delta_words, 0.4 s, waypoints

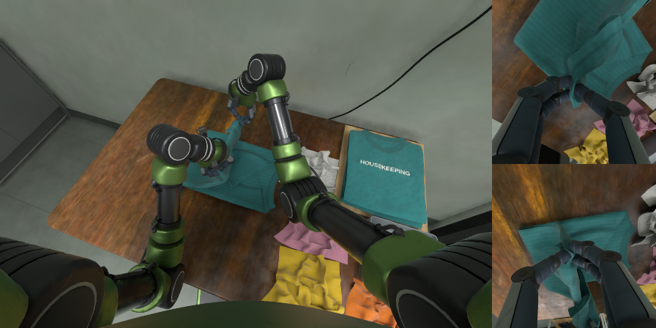R -12 601 523, 0 100 0, 91 0 -42, 0, tips 0 -13 143, 12 1 146, -12 3 146. L -85 601 328, 3 99 17, 95 -8 30, 0, tips 0 8 145, 12 -10 147, -12 -9 147. Base. Head 0 60. Camera 778, 0 87 50, 100 0 0

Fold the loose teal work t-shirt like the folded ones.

R left 2 tipaway 0t500525486i500478487m500479488 L left 2 tipaway 0 close 1t500471482i500523488m500525487 B500501500 E501500
